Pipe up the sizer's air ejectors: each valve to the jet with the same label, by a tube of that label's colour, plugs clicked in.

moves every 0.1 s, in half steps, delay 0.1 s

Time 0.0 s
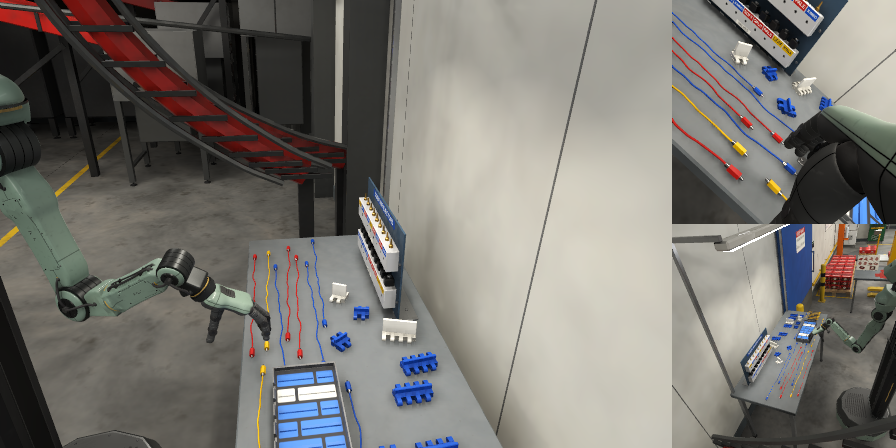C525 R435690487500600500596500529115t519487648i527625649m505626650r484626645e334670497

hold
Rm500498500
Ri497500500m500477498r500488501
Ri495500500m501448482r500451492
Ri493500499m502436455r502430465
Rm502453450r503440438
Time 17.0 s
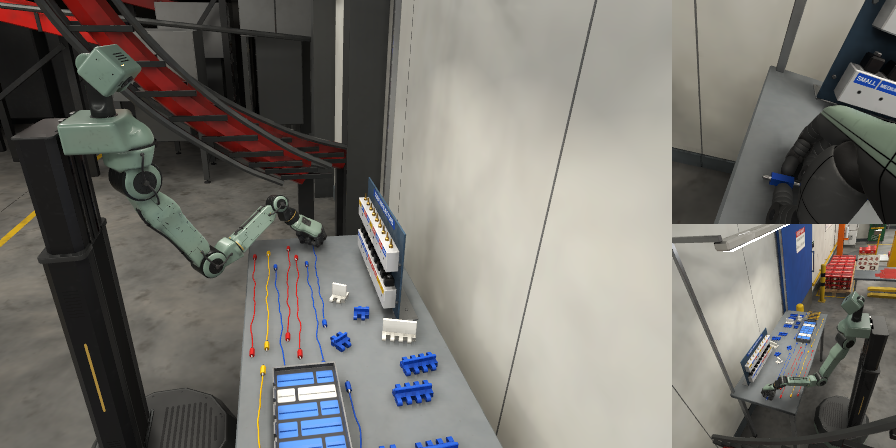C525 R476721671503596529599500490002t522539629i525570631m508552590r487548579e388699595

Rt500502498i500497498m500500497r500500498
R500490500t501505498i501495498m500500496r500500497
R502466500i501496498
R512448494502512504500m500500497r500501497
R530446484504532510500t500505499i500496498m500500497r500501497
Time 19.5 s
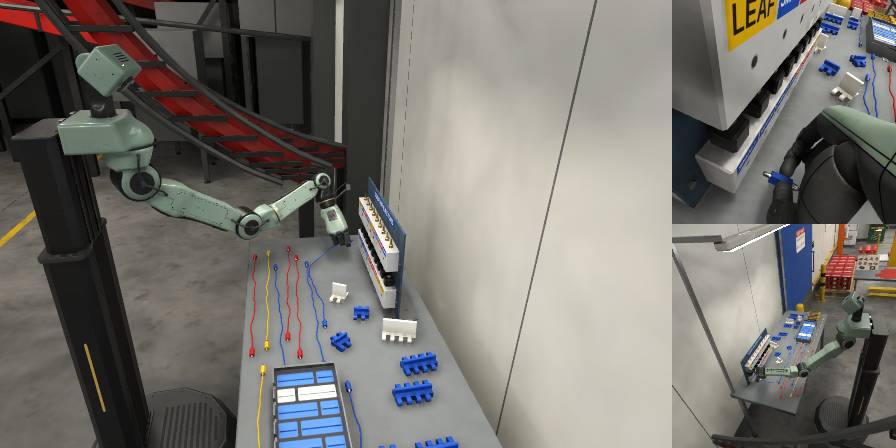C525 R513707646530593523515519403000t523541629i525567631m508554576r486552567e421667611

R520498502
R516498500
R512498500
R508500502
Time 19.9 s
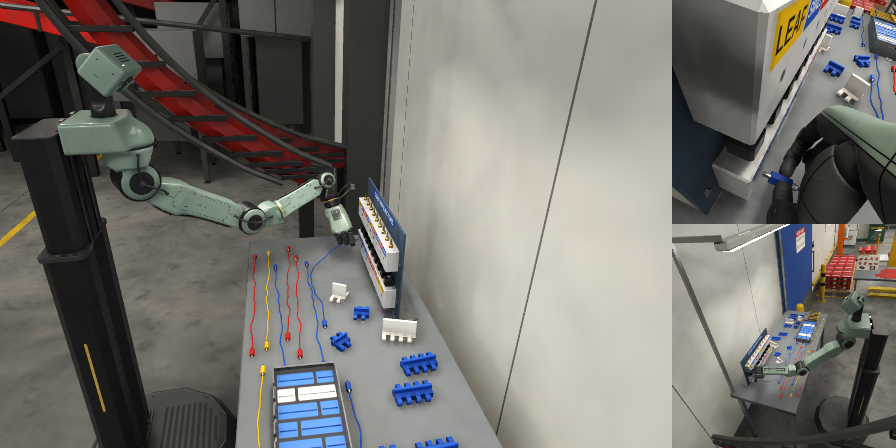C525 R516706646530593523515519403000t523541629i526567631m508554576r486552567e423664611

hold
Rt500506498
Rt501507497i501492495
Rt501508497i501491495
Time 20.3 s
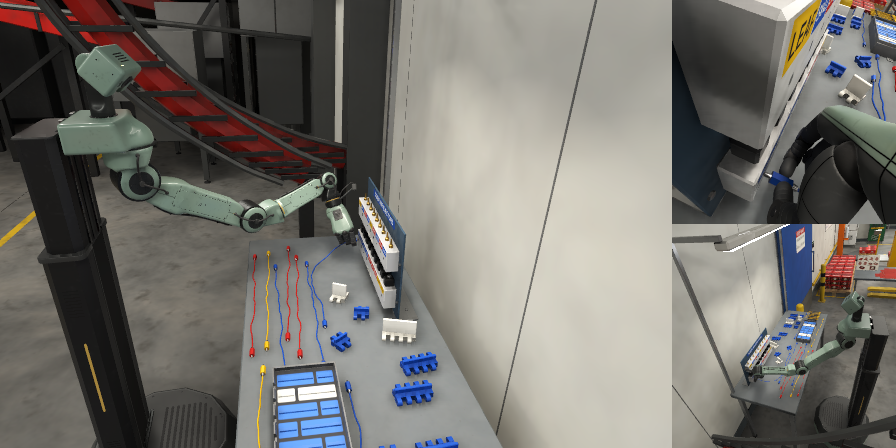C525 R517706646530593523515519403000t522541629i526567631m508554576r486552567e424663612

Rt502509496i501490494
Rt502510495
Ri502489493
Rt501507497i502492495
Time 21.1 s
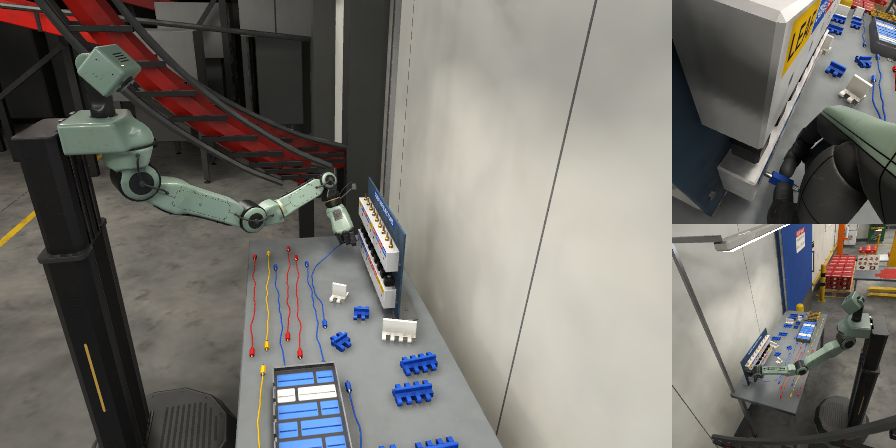C525 R517706646530593523515519403000t522541629i525567631m508554576r486552567e424663612

Rt502511496i502489493
Rt502508497i502491495
R502498500498504506500t502511496i503488493
R504496502498508514500t502515493i503485490
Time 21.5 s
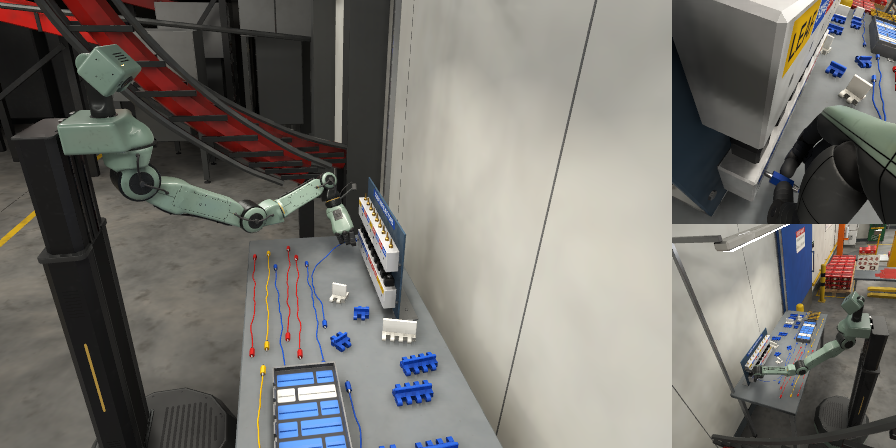C525 R517706646530593523515519403000t522542629i525567631m508554576r486552567e424663612

R508494504500506512500t503518491i503482488
R514496504t503520489i502480485
R516500504t505522488i504478484
R520500504t506524487i505476482
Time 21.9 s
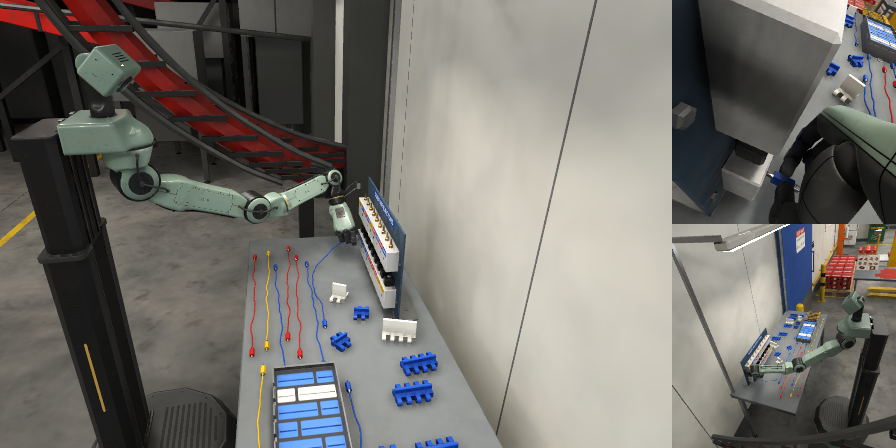C525 R518706647524595521509519402000t520543628i525568632m508554576r486552567e429654614

R524500504
R528500504t506523486
R520502502
R514500500
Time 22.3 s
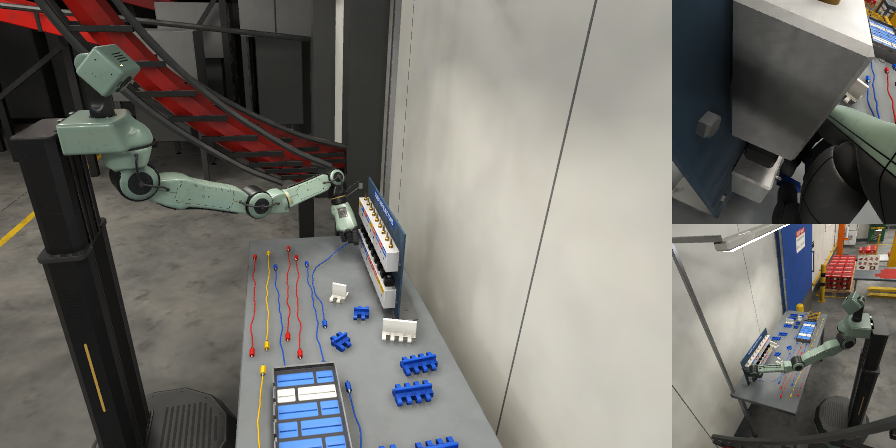C525 R520706648524595521509519402000t517543627i525568632m508554576r486552567e430650615

R506500500500500494500
R500500498502500488500
R494502496502500482500
R492500494502500478500
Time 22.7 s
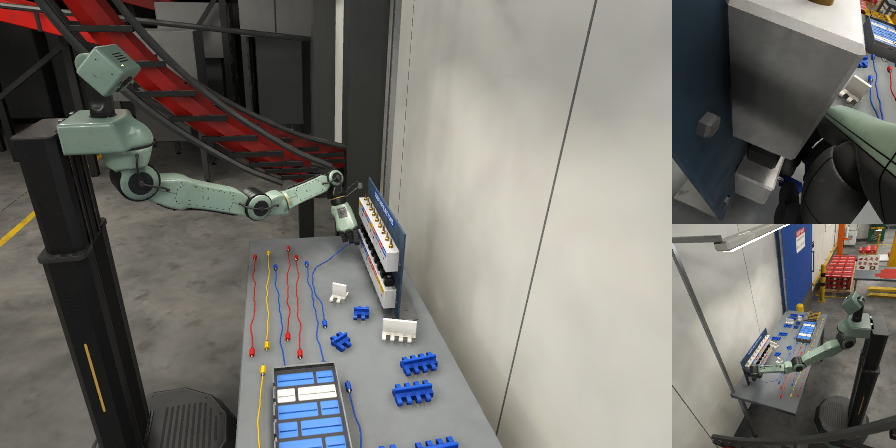C525 R521706648528593522510520402000t517544627i525568632m508554576r486552567e428654614

R492500496502500484500
Rt508522488i505476482
Rt507518491i504479486m500500499r500501499
Rt507514493i503483488m500501497r500501498
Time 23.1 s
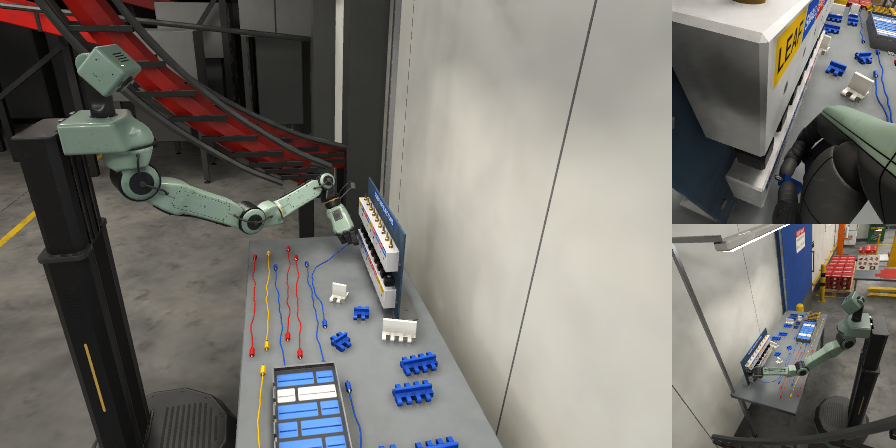C525 R520706647539589523513520403000t518544628i525568633m508554576r486552567e423664612

Rt506510496i502487491
Rm500500499
Rm500499501r500500501
hold
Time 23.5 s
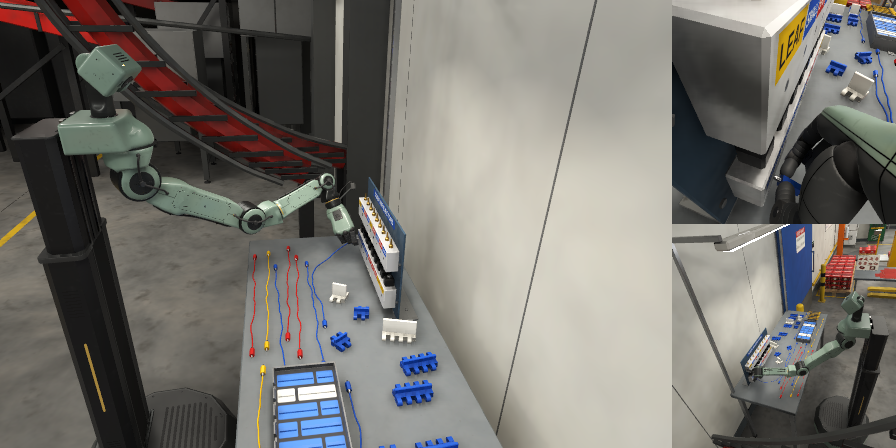C525 R520706647539589523513520403000t521542629i524567632m508555573r486552566e423664612

hold
hold
hold
R482498498496500504500
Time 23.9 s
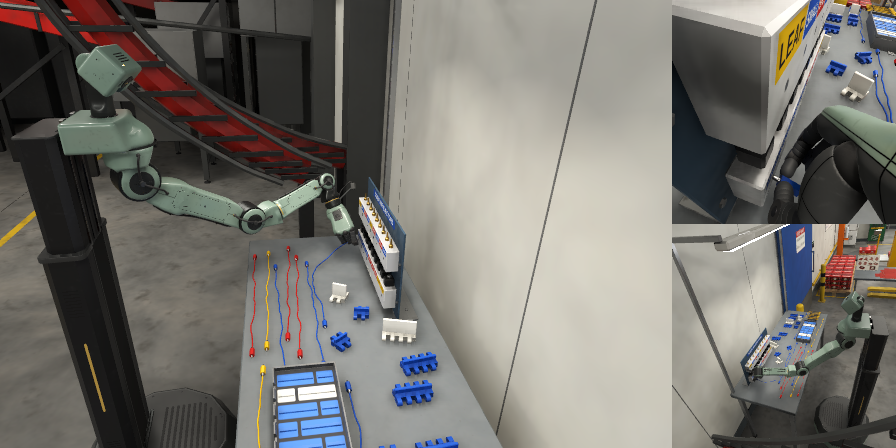C525 R520706647538589523513520403000t522542629i524567631m508554574r486553567e423664612

R464500497492496508500t502510495i502490494m500500501
R456506503490482510500t501509496i502491495
R456512509488468510500t501508496i502492496
R460520513486454510500t501507496i502493496
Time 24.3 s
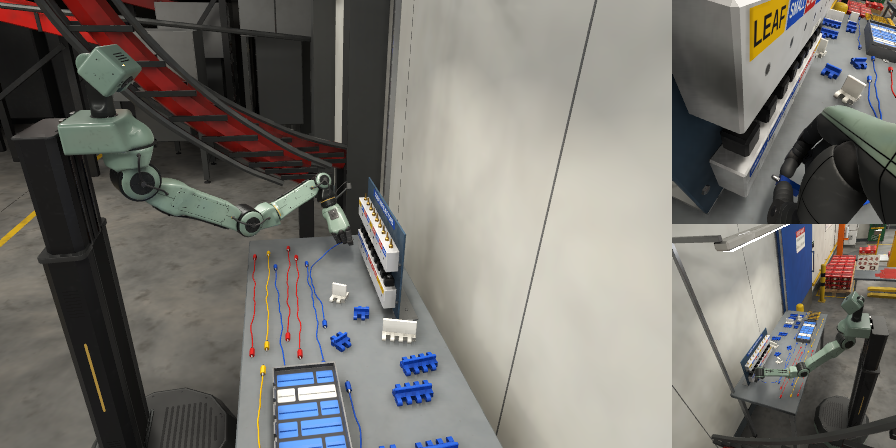C525 R512707647531593521521515403000t522542629i525567631m508554575r486553567e418671611

R466526518486446508500t501508496i501492495
R468526516488442506500t501509496i501491495r500499500
R468522514486442504500t501510495i501490494
R468522510484446502500t501511495
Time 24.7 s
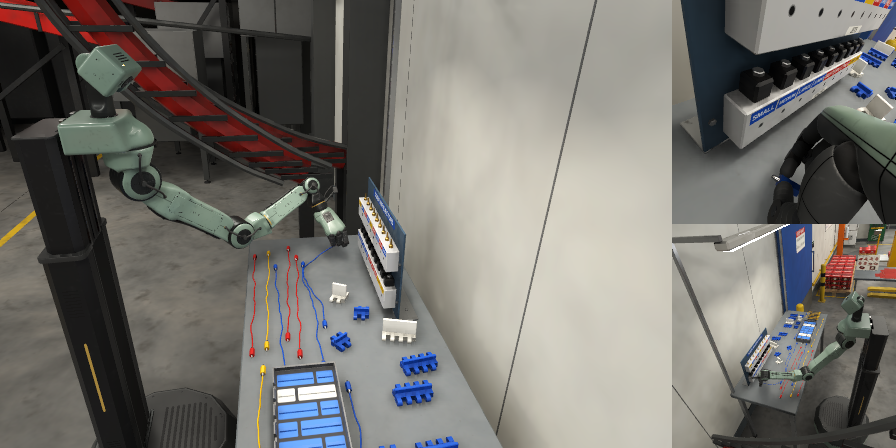C525 R505711650519596521553508416000t522542629i524567631m508554575r486552567e411679608

R468524506484452500500t501512494i502489493
R474524504490466500500i502488493
R484524504494482500500
R492524502t501510495i502490494
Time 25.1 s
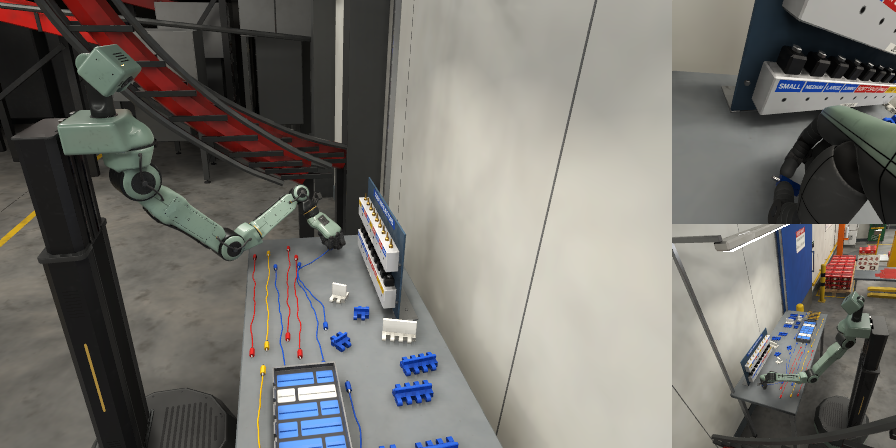C525 R498717652511598516579501439000t521542629i524567632m508554575r486552567e404687603

R494524502498498502500t501507497i502493496
R496514502t500506497i501494497
hold
hold
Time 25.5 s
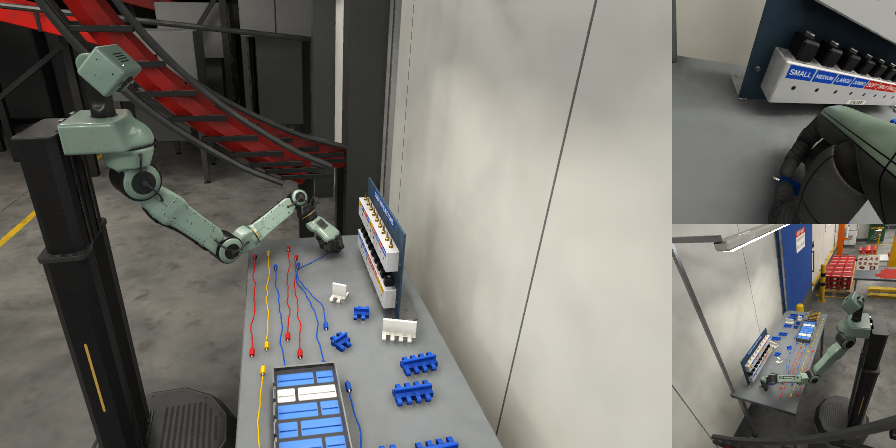C525 R496721652510598514581500441000t521542629i525567631m508554575r486552567e402689603

Rt501507496i502493496
Rt501506497i501494497
Rt500502499i500498499
Rt500499500i499500500
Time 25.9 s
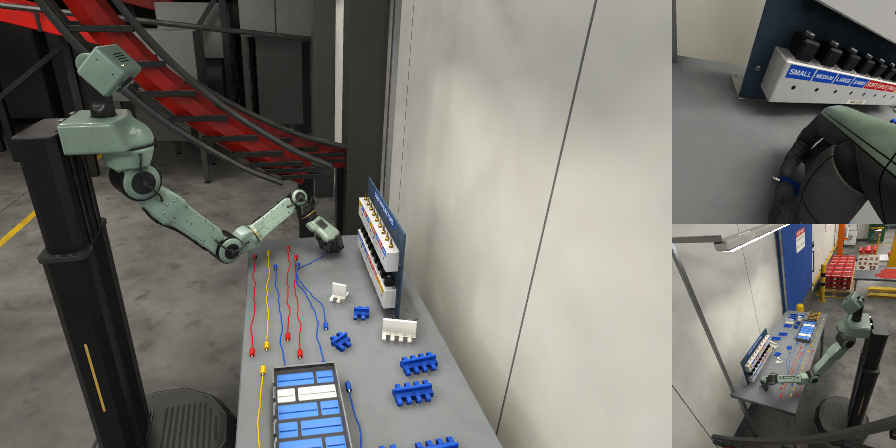C525 R496721652510598514581500441000t521542628i525567631m508554575r486552567e402689603

Ri500501500
Rt500499500i500501500
Rt500499500i500502500
Rt500496500i500504500
Rt500492500i498510500m500499504r500499504
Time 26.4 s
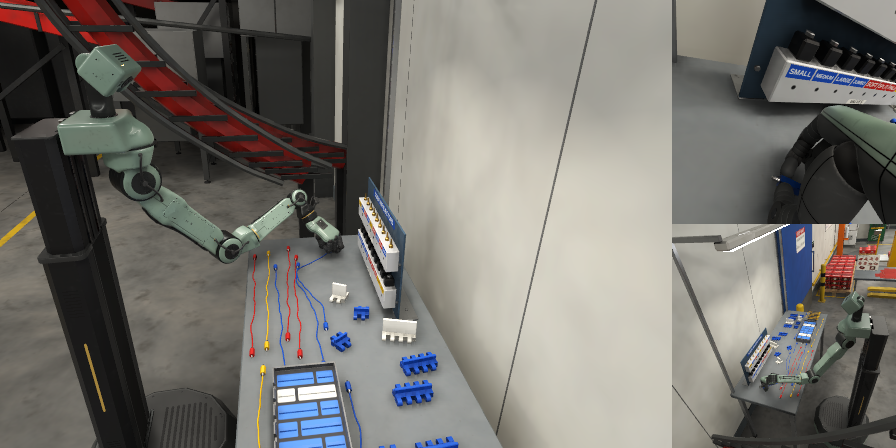C525 R496721652510598514581500441002t521540628i524569631m508554575r486552567e402689603

Rt501491501i499511499m500498508r501497507
Rt501496500i499506499m500498509r501497508
Rt501501500i500501500m500499508r501498508
Rm500500506
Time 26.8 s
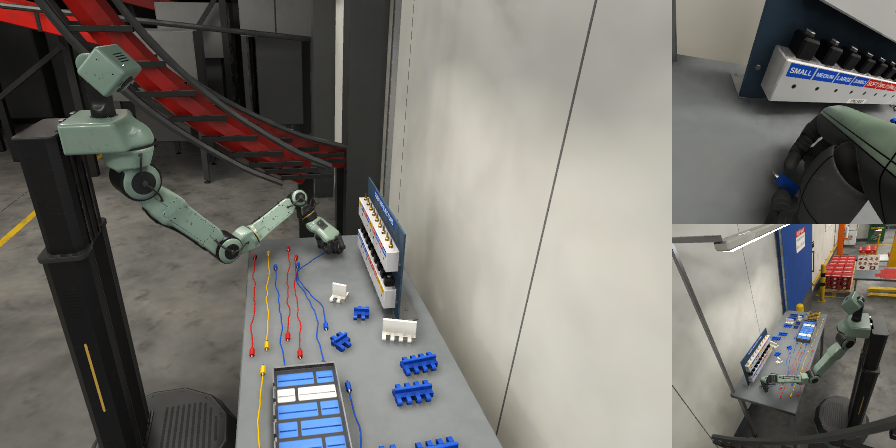C525 R496721652510598514581500441014t522532629i523579630m508552584r487548574e402689603

R500500498m500501504r500500504
R498500494506500496500
R494500490512498492500m500500501
R490500488514498490500m500500501
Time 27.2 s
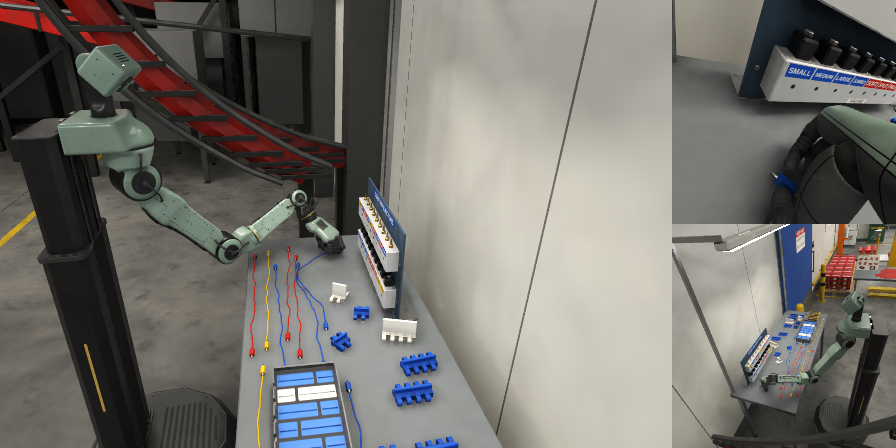C525 R496721652511598516581500441012t522534629i523579631m508553589r487548579e401690602

R490500488512498490500
hold
hold
hold
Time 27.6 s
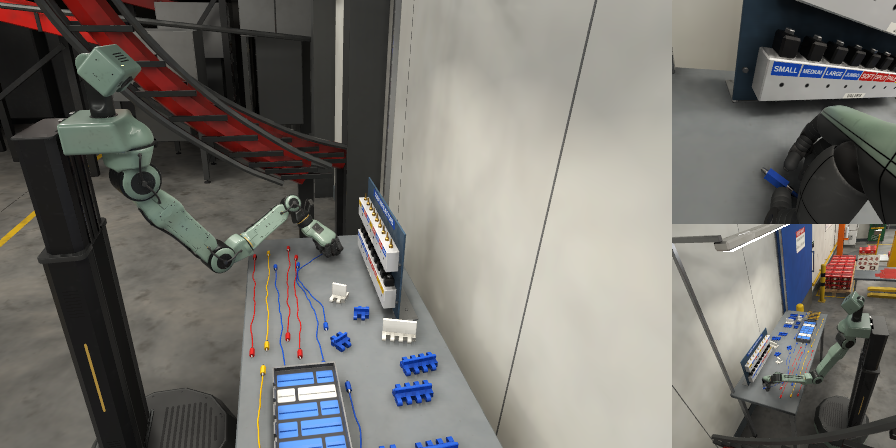C525 R494721650517596524582500443012t522535629i523579631m508552589r487548580e396695596

hold
R498500504
R498502508
R498502508
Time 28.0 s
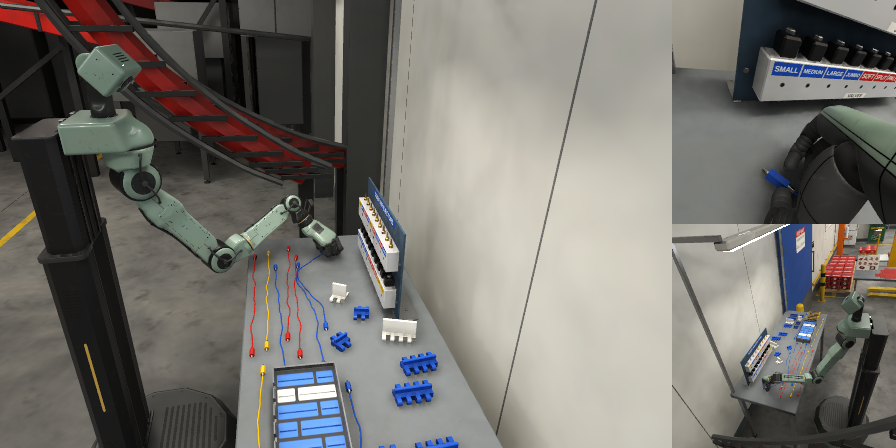C525 R495721650517596524582500442012t522535629i523579631m508552589r487548580e396695597

hold
hold
hold
Rt500503500i500496500
Rt500504500i501495500
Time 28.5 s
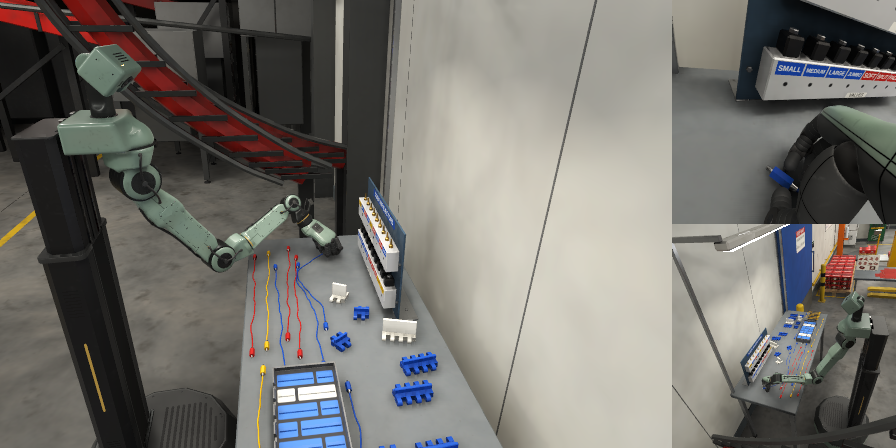C525 R494721651517596524582500442012t522535629i523578631m508552589r487548580e396694597

Rt500504500i501495500
Ri501495500
Rt500502500i500495500
Ri500495500
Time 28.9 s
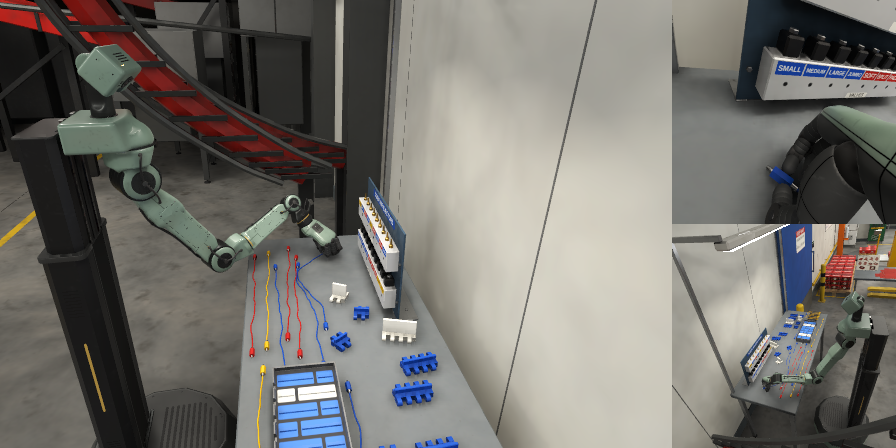C525 R494721651517596524582500442004t522539629i524571631m508552589r487548580e396694597

Rt500497500i500499500
Rt500501499i501497498m500500499r500500499
R500488500m500500497r500501497
R500466500t500504499i500496498m500500496r500500497
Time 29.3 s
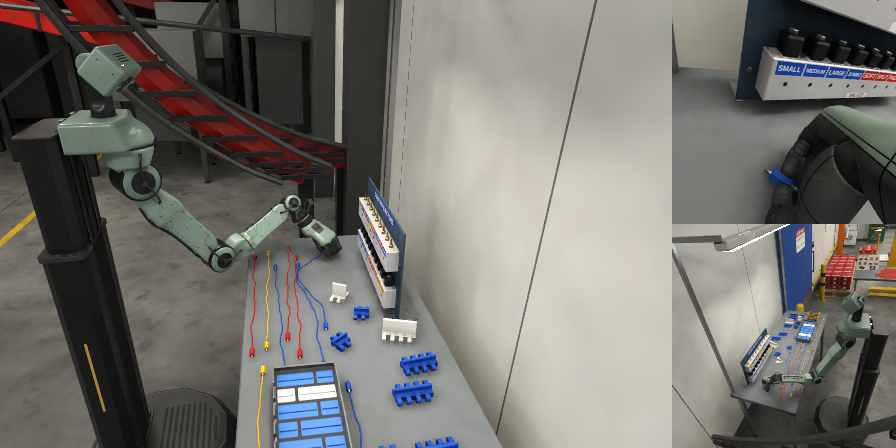C525 R494720651517596524582500442002t522539628i525568630m508552588r487548578e397694597

R502444498504512502500t500503499i500497499r500500497
R506434492510530506500t500503499i500497499m500500497r500500497
R510436486514546508500t500500501i500501502m500500504r500500503
R512448482516556508500t500503502i500498502
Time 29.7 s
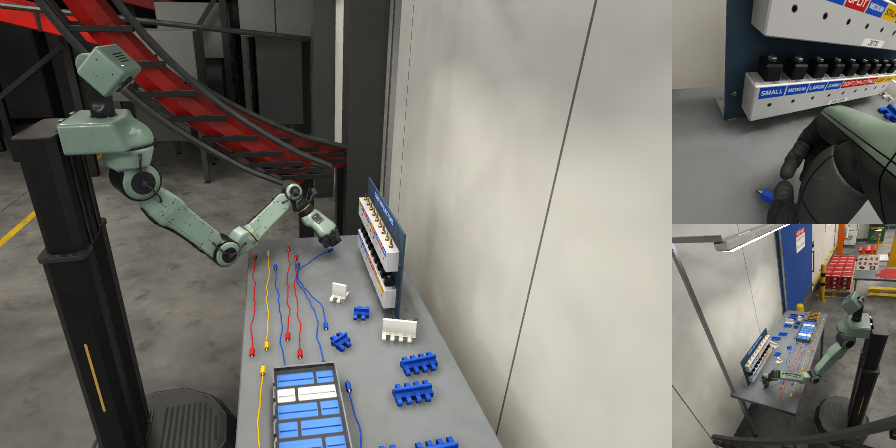C525 R495709650518595526572505431000t522542627i525565629m508552585r487549575e400691600

R518464482514560508500t500504501i500497501
R524480482510556506500t500505500i500496500
R518492488506532504500t500505500
R506500496502510502500t500504500
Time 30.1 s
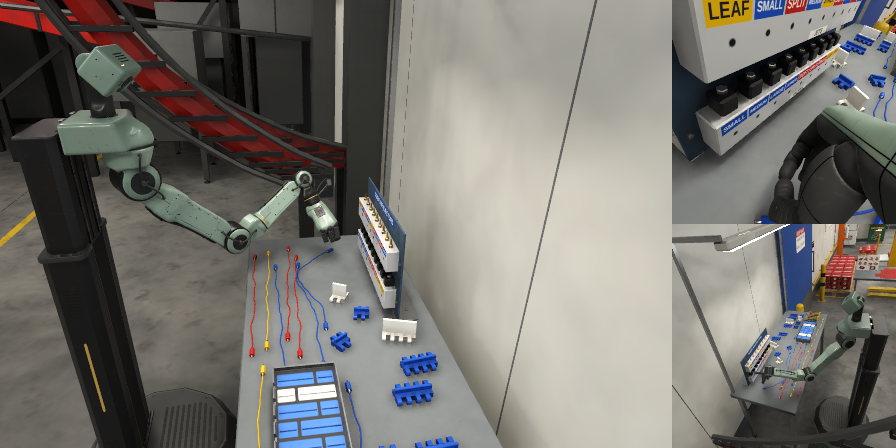C525 R500702647525593527538516409000t522546629i525563631m508552589r487548579e410680607

Rt500504500
Rt500502498i500497498m500500498r500500499
Rm500500496r500500497
R498504502498496500500t500500499i500498499m500500497
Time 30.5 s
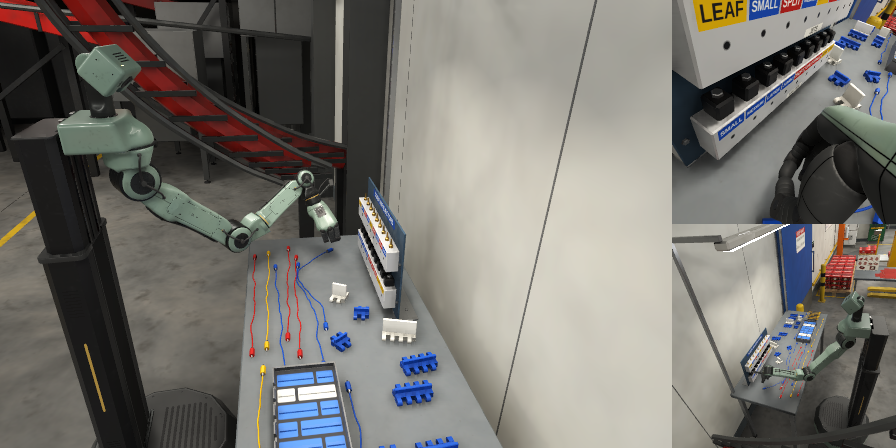C525 R500702647525593527537516408000t522548628i525563631m508552588r487548578e410680607

R492512506494488498500t500496500i499505500m499500500r500500499
R486524510490476496500t500490501i498512500m500500502r500500502
R478536516484464494500t500488502i498514500m500500503r500500503
R474546520482460494500t500491500
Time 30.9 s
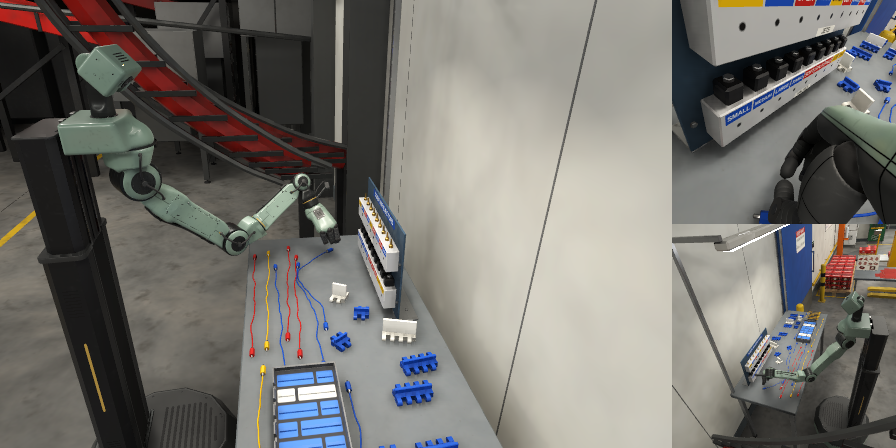C525 R497706648523594524549510413001t522541629i524571631m508552588r487548578e408683606

R476550518484464494500
R486548512490474496500t500499499
R494540506496486498500
R500532502
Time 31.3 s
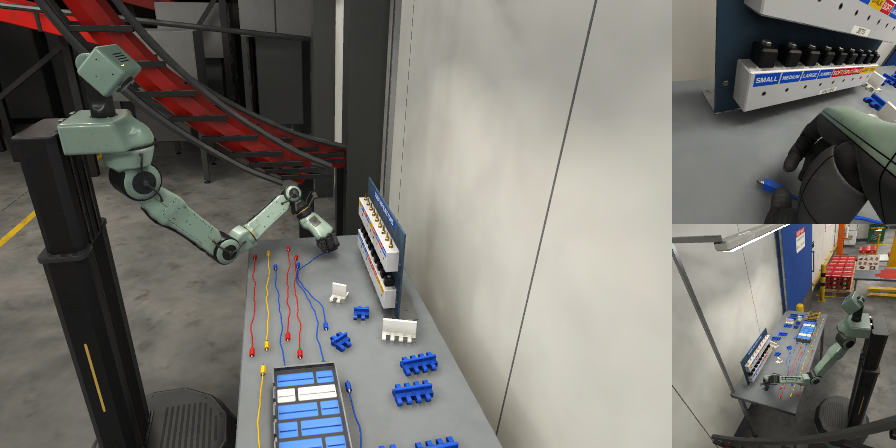C525 R493716651521596520568500427011t522535629i523577631m508552589r487548579e399690603

R502526502
R502518502
hold
hold
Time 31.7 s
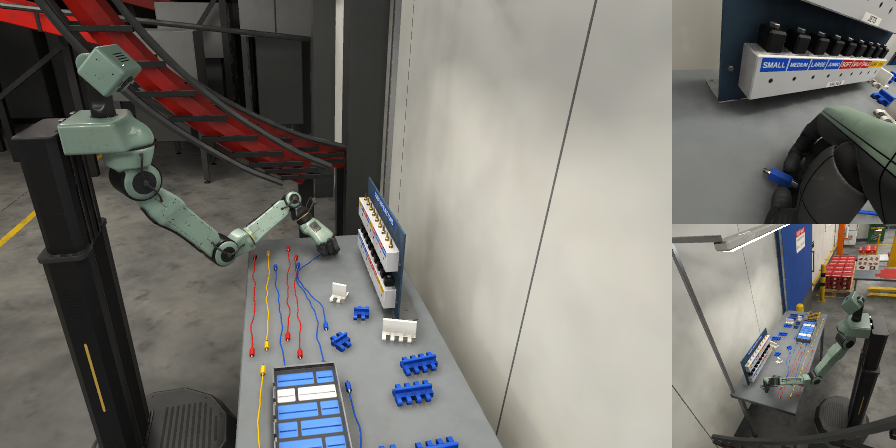C525 R493721652521596520569500428011t522535628i523577631m508552589r487548580e398691602

R500502500
R500504500
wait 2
Rt500503501i500496500
Rt500505500i501495500
Ri501495500
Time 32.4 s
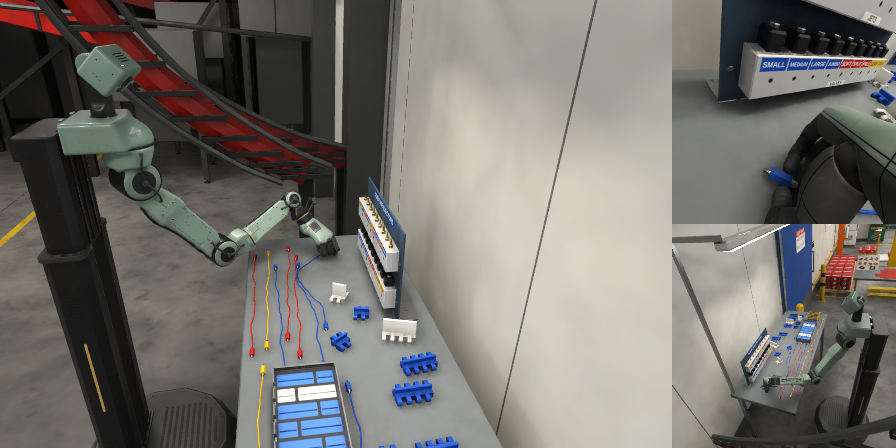C525 R493721652521596520569500428007t522538628i524575631m508552589r487548580e398691602

Ri501495500
Ri501495500
Ri500495500
Rt500499500i500499499
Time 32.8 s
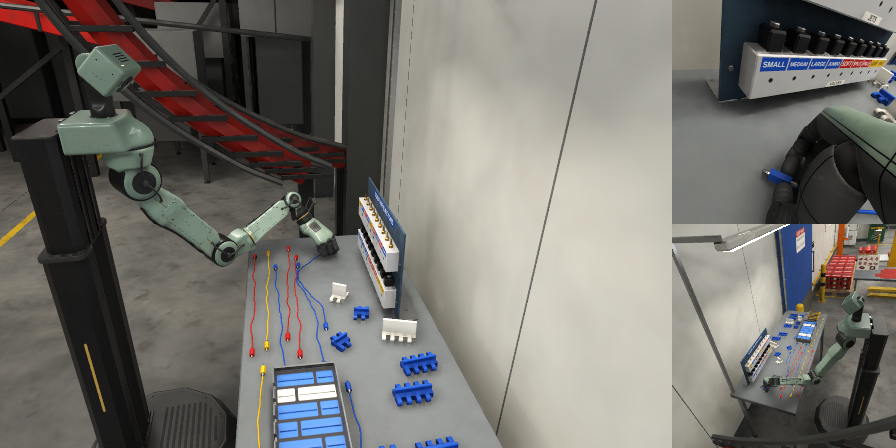C525 R493721652521596520569500427002t522540628i525570631m508552589r487548580e398691602

Rt500501499i500498498m500500498r500500498
Rm500500497r500500497
Rt500503499i500496499m500500496r500500497
R500492500m500500497r500501497
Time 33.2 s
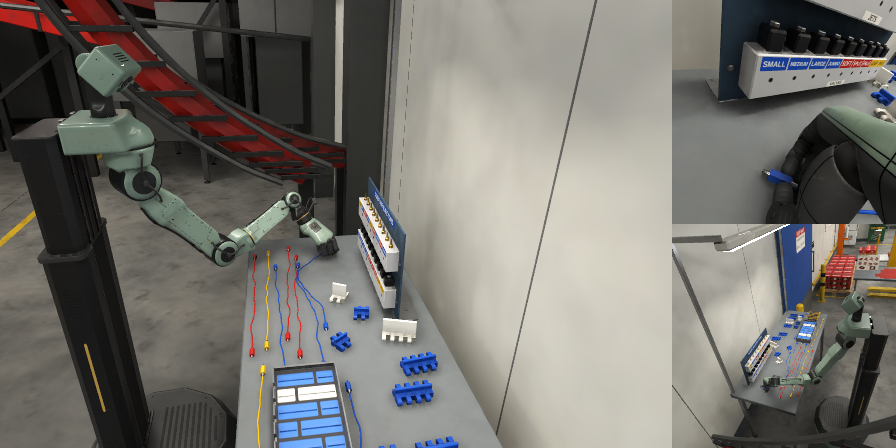C525 R493722652521596520569500427002t523540627i524569630m508553587r487549577e398691602

R502474500m500500498
R504450496502508500500t501504500
R506434490508520502500m500500499
R510430486512532504500i501496499
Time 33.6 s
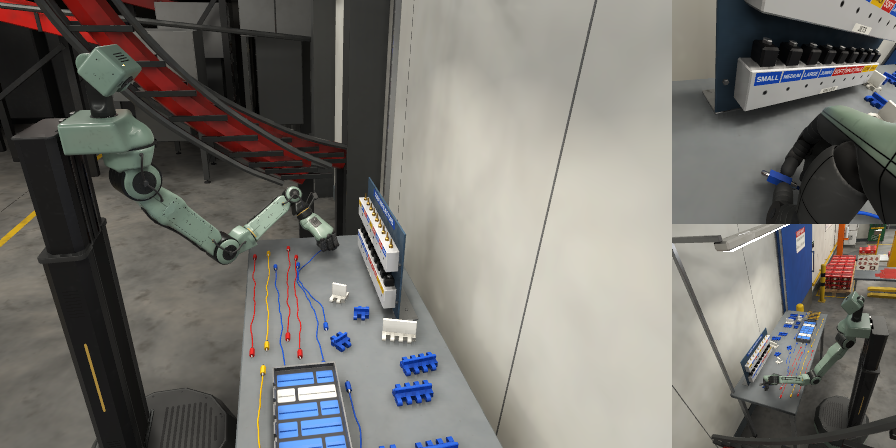C525 R494712651522595521563502423001t522540629i524569631m508553584r487550575e401689604

R516438482516542506500
R524456478516550506500
R534476476514554506500t500504498
R544496479512546504500
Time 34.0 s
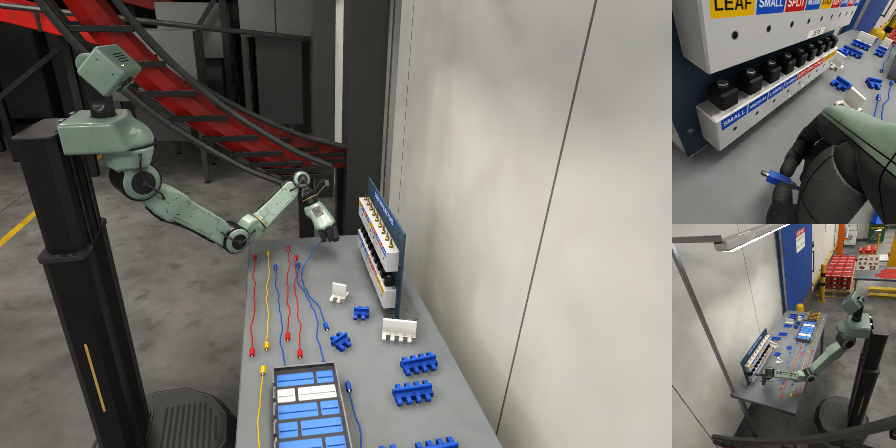C525 R500702646527593523532514406001t522540629i525568631m508553584r487550575e411679609

R552510487508534502500
R552518495504520502500
R544518501502508500500
R528514502
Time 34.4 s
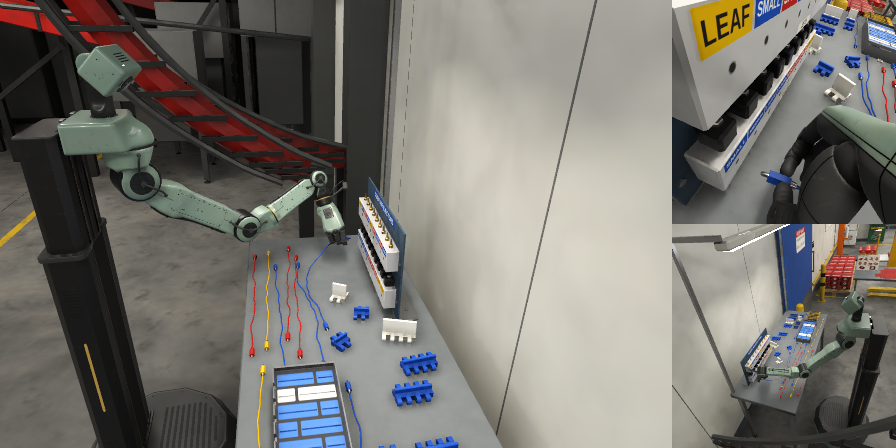C525 R510706645529593522514519403001t522540629i525568631m508553584r487550575e420669610

R510506502
hold
R500500500
hold
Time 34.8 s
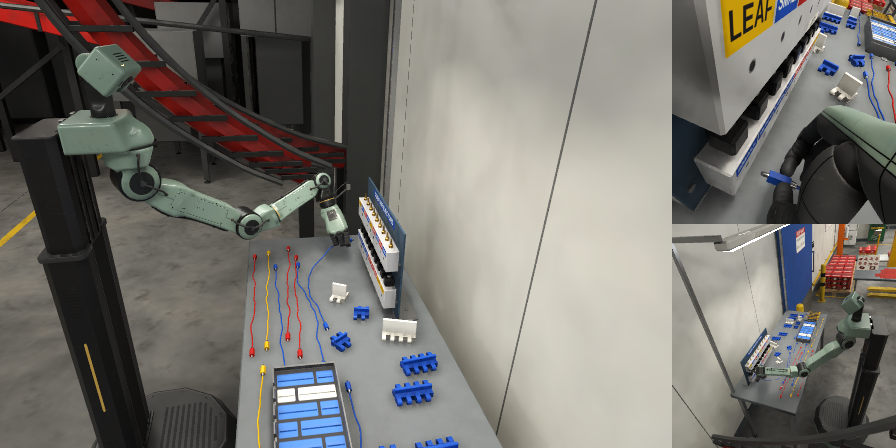C525 R512706645530593522515519403001t522540629i525568631m508553584r487550575e420669610

R506500500500504500500
R514502502502512498500
R518502504502514498500
R516502502502510498500
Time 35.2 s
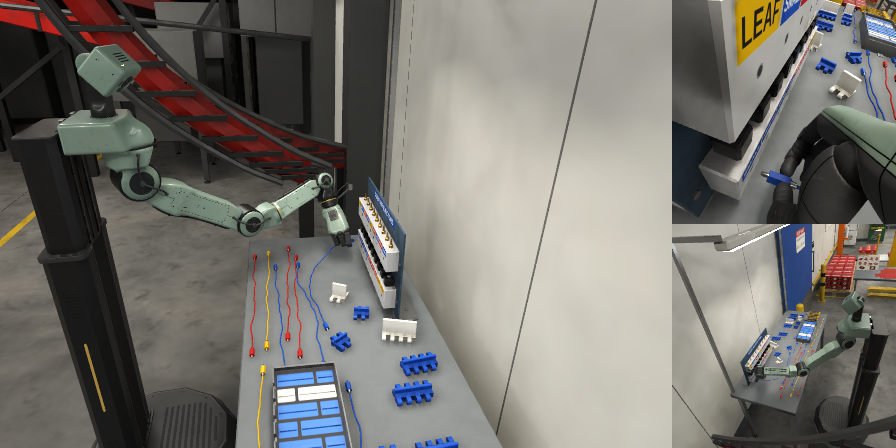C525 R514707645532592521509519402001t522540629i525568631m508553584r487550575e421667611

R516500502
R514500502
R508498500
R504498500t501504499i501495498r500500499
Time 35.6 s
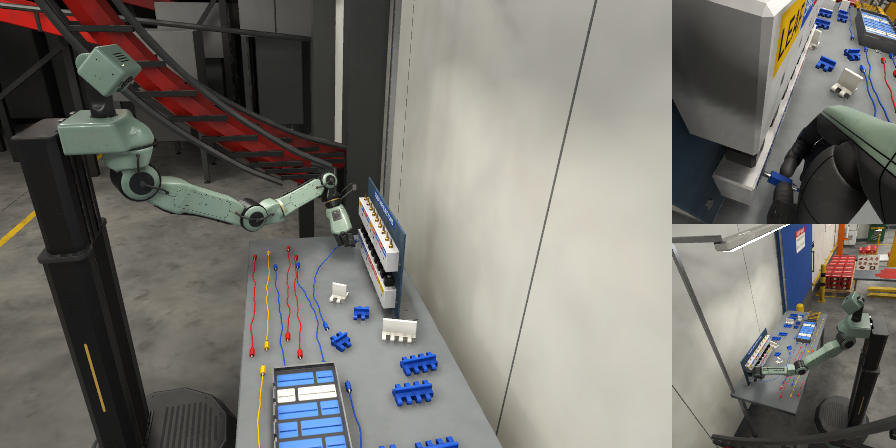C525 R517707646533592521507520402000t522541628i525568631m508553584r487550575e424662612

Rt501505498i501494497m500500499
Rm500500498r500500498
Rt501506497i501493496
R502498500500502504500t501507497
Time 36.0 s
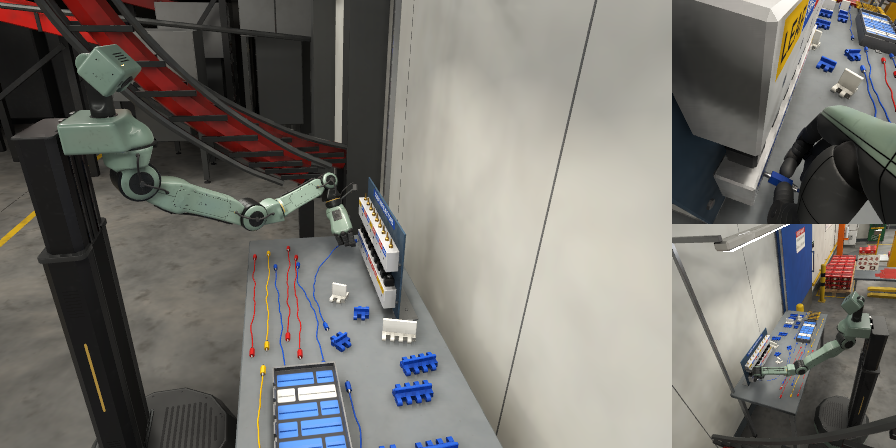C525 R517707646533592521507520402000t522541628i525567631m508553582r487550573e424661612

R502496502498506510500i501492496
R506496504498508512500t501508497m500500501r500500501
R510498504t502509497i502491495
R514498504t502509496i502490494
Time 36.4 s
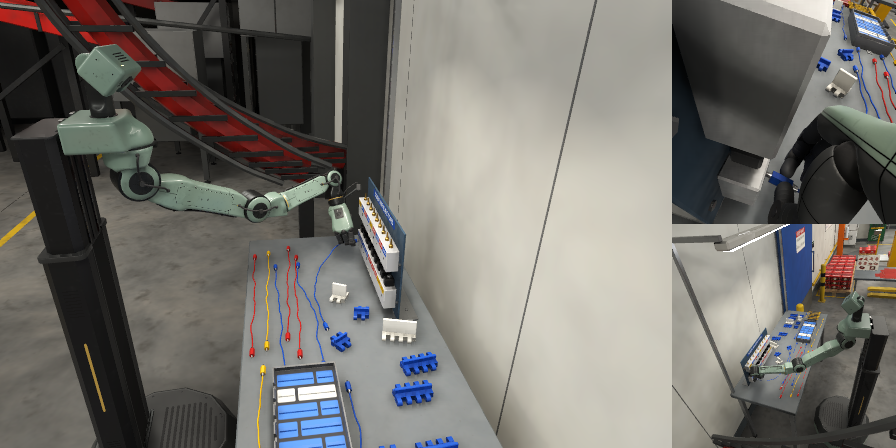C525 R518706646528594519501519402000t521542628i524567631m508553582r487549573e428654614

R516500504
R520500504t503510496i502489494m500500499
R522500504
R520500504i502487493r500500499
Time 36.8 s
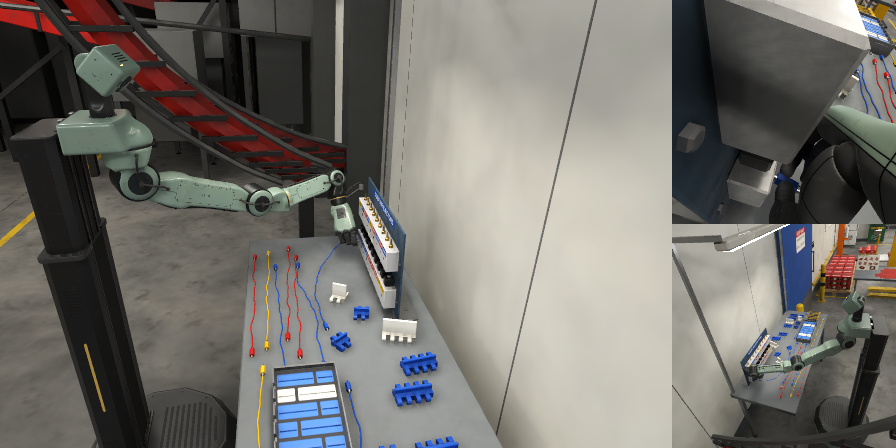C525 R520707647528594519501519402000t521543628i526568632m508553583r487550574e430649615

Rt503510495i501487492
R506500504500498496500
R496500502500498490500t503512494i503486491m500500499r500500499
R490500500502500486500
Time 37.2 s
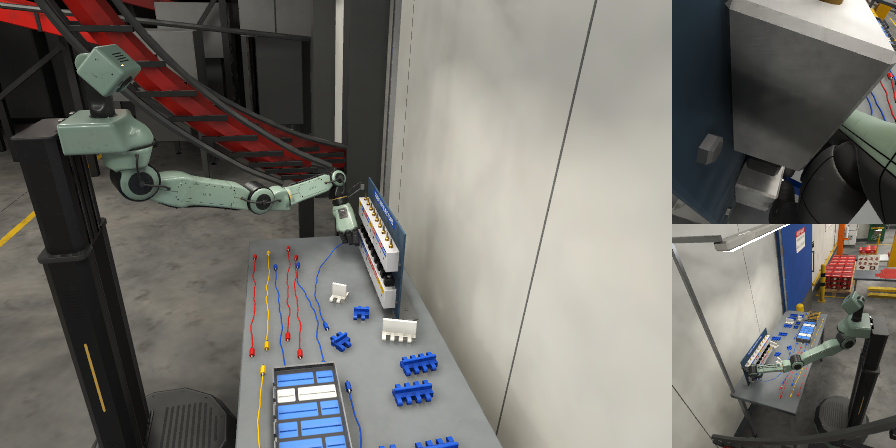C525 R521706647531593519502519402000t522543628i525568632m508553582r487550573e430650615

R488500498504500482500t503513494i503485491
R488500498502500482500
R492498498t502514493i503484490m500500499r500501499
R498500500i503485491m500501497r500501498
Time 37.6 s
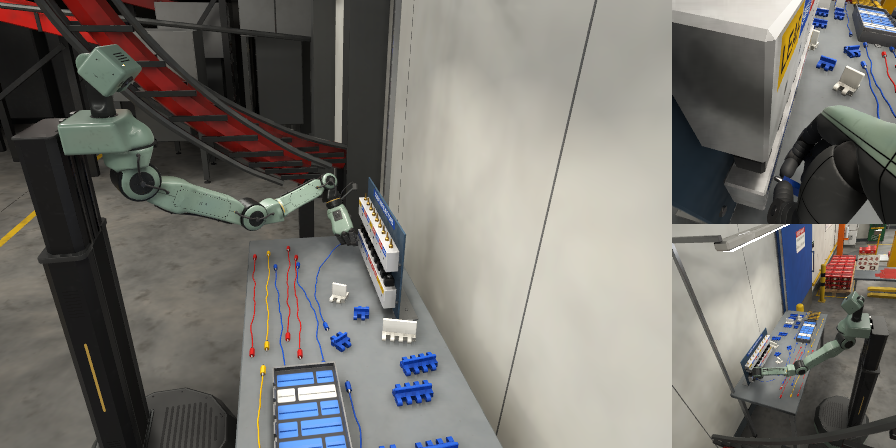C525 R520706646541589521504521402000t522542629i525567632m508553581r487550572e424661613

R502502500500500500500t501511494i502488492r500501497
Rm500501497r500501497
Rm500501497
Rt502511495r499501498
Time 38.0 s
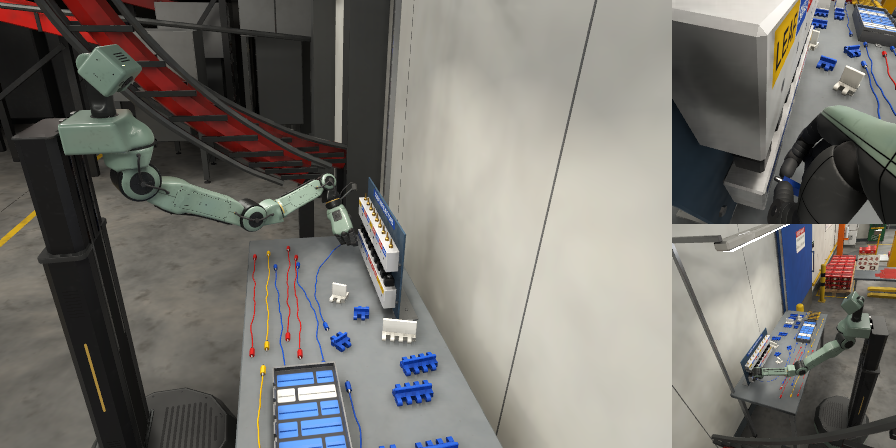C525 R520706646541589521504521402000t522542629i524567631m508554577r487551569e424662613

R498500500t502510495i502489493
R486500502496494506500t502509496i502490494
R472502504490486512500t502508497i502491495
R464508511486470514500
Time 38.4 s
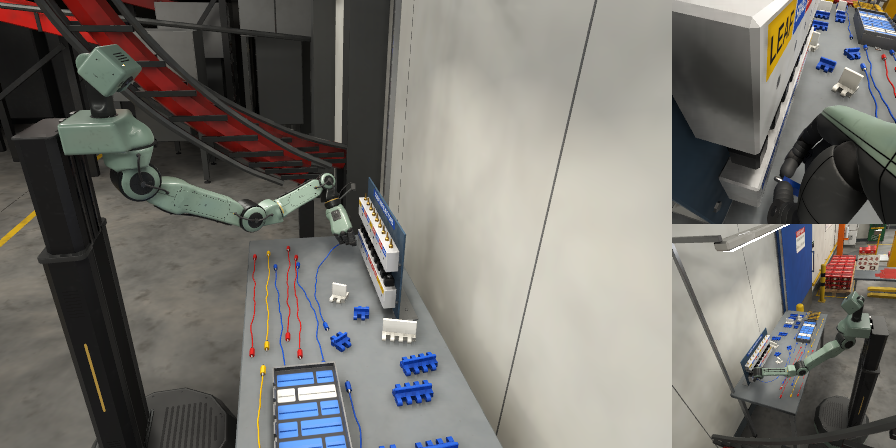C525 R518706647538590520507519402000t522542629i524567631m508554576r486552567e423663613

R462516517484456514500t501507497i502492495
R468522520482448512500t501508496i502491495
R476524522484444508500t501509495i502490494
R478526522484442506500t501510495
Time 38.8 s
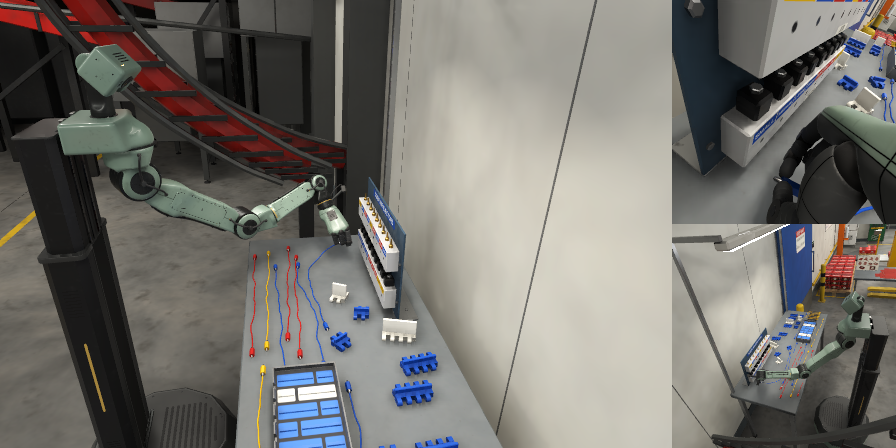C525 R509711651521596518544508410000t523542629i526567631m508554576r486552567e416672612

R480526518482444504500t501511495i501489493
R484526512484460504500t501512494i501488492
R488528506488476504500i501488493
R492528504492488504500t501510495i502489494
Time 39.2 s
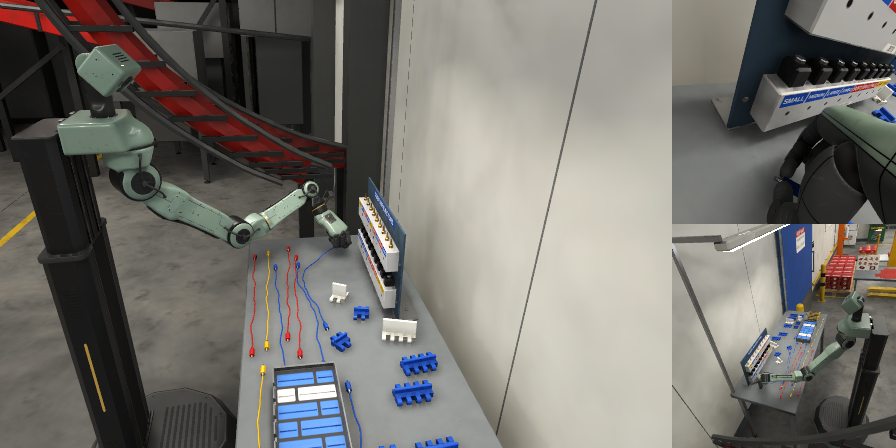C525 R505716654513598513568500427000t522542629i524567631m508554576r486552567e411677610

R496524502496496504500t501507497i502493496
R498512500t501505498i501494497
R498504500
hold
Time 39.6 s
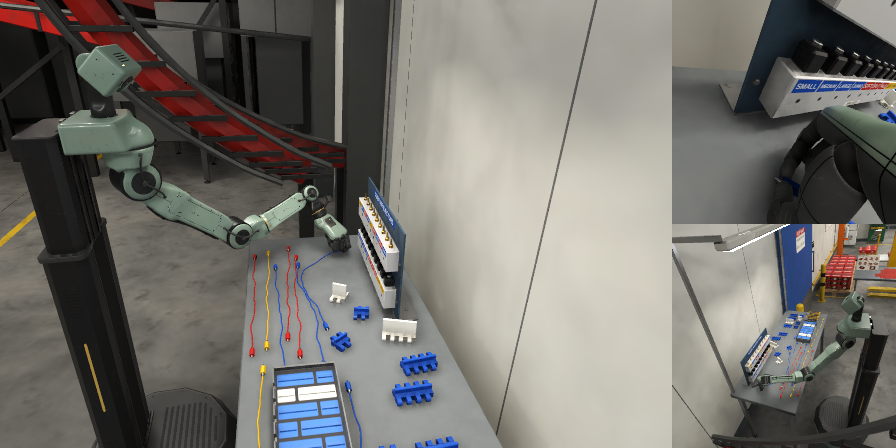C525 R504720654510599510571500429000t522541629i524567631m508554576r486552567e411678610

hold
Rt500504498i501495497
Rt500502499i500498499
Rt500499500i500501500
